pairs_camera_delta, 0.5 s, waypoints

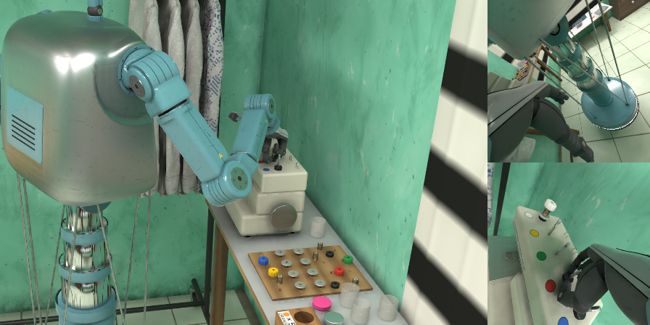R 84 0 2022, -6 92 39, 63 -27 73, 7, tips 17 32 106, 19 62 108, 6 45 63. L -517 34 2172, -13 88 45, -61 -43 67, 96, tips 15 12 123, 21 -106 124, 4 -106 125. Base. Camera 1752, 6 -92 -40

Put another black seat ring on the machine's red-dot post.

R: grip=+1 thumb thumb_x=+0 thumb_y=-1 thumb_z=+0 index index_x=+0 index_y=+0 index_z=+0 middle middle_x=+0 middle_y=+0 middle_z=+1 | L: position x=+0 y=-1 z=+1 | base forward=+0 left=+0 turn_left=+0.0
